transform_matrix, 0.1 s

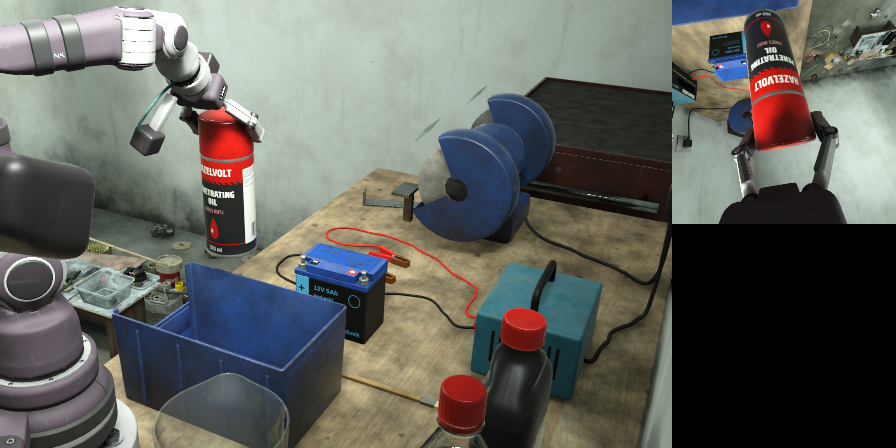R 225 181 312, 41 58 -70, -82 58 0, 64. Camera 94 -650 569, 28 86 -41, 95 -30 2
matrix: -0.409 -0.815 0.410 0.225 -0.572 0.579 0.581 0.181 -0.711 0.003 -0.704 0.312; gripper: 0.064

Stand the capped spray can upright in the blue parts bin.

matrix: -0.310 -0.899 0.308 0.218 -0.632 0.437 0.640 0.124 -0.710 0.004 -0.704 0.307; gripper: 0.052
